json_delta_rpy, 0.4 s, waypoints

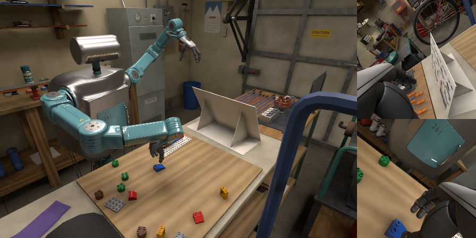R 470 -81 79, 0 0 -100, -90 44 0, 37, tips 16 23 124, 23 75 125, 6 75 125. L 347 478 407, 0 0 -100, -100 0 0, 96, tips 15 12 123, 21 -106 124, 4 -106 125. Base. Camera 909 -708 657, -42 79 -45, 88 47 1

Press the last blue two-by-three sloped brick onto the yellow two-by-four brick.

{"right": {"position": {"x": -0.1, "y": 0.3, "z": -5.0}, "rotation": {"roll": 0.0, "pitch": -0.1, "yaw": -0.1}, "grip": 0.46, "thumb": {"thumb_x": -1.2, "thumb_y": -5.3, "thumb_z": 0.3}, "index": {"index_x": 0.3, "index_y": 1.0, "index_z": 0.7}, "middle": {"middle_x": 0.0, "middle_y": 1.0, "middle_z": 0.7}}, "left": {"position": {"x": 0.1, "y": 0.2, "z": -0.3}}, "base": {"forward": 0.1, "left": 0.2, "turn_left": 0.0}}
